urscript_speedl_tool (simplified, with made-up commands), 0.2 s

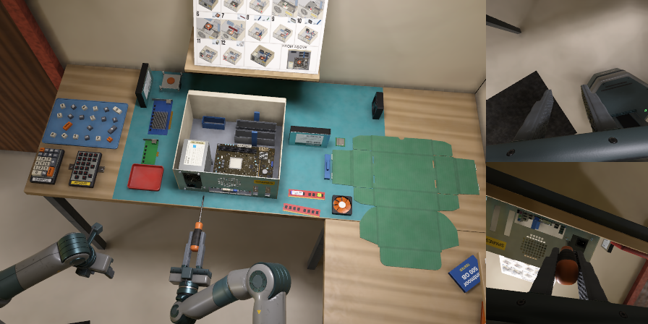R -172 1509 484, 12 4 99, -97 20 11, 29. L -461 1440 345, 0 100 0, 97 0 -23, 50. Base. Camera 2401, -1 89 45, 100 1 0

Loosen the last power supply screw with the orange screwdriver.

right: speedl(in_tool([-0.001, 0.004, 0.025, -0.03, 0.01, 0.57]), a=5)
right: rq_move(215)
left: speedl(in_tool([0.000, 0.000, 0.000, 0.00, 0.00, 0.00]), a=5)
left: rq_move(155)
set_base([0.000, 0.000, 0.00])
